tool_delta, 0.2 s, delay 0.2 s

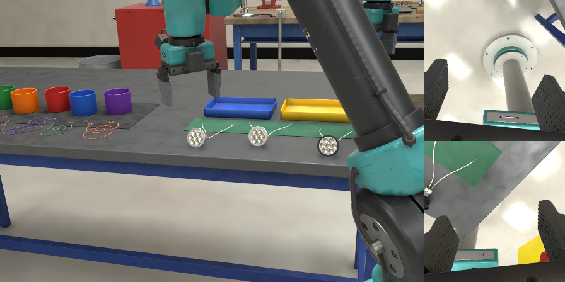R 390 242 1207, -1 100 -1, 83 2 55, 86. L -55 261 952, 1 100 2, 91 -2 40, 91. Camera 449, -2 36 93, 100 5 0

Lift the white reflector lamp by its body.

R534460521509499453493 L513545524492508524496
